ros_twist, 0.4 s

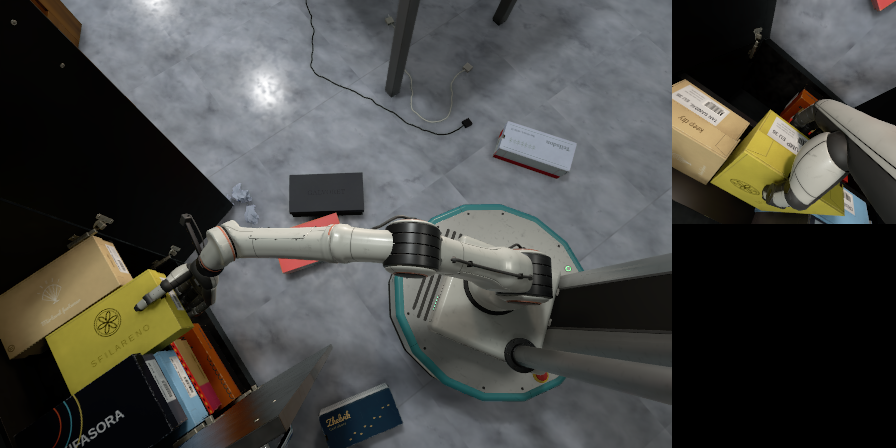R 873 403 536, 52 85 0, 1 0 -100, 80, tips 21 13 177, 30 115 178, 5 115 178, -17 115 173, -39 122 156. Base. Camera 405 249 1468, 13 -22 -97, -92 -38 -3

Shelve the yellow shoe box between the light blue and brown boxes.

twist: {linear: {x: 0.000, y: -0.001, z: -0.025}, angular: {x: 0.00, y: 0.00, z: 0.00}}
gripper: {position: 0.065}
thumb: {thumb_x: 0.000, thumb_y: 0.000, thumb_z: 0.000}
index: {index_x: 0.000, index_y: 0.000, index_z: 0.000}
middle: {middle_x: 0.000, middle_y: 0.000, middle_z: 0.000}
ring: {ring_x: 0.000, ring_y: 0.000, ring_z: 0.000}
little: {little_x: 0.000, little_y: 0.000, little_z: 0.000}
cmd_vel: {linear: {x: 0.000, y: 0.000}, angular: {z: 0.000}}
